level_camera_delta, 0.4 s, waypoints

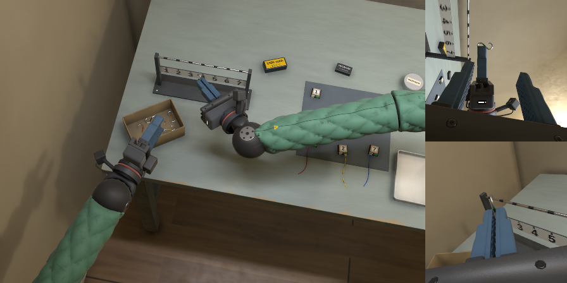R 8 1193 706, -56 14 82, 83 5 56, 2. L -99 1164 570, 47 0 88, 6 -100 -4, 53. Camera 1393, 3 91 41, 100 -3 0

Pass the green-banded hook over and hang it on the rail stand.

R534520524489551495498 L500500500500500500500
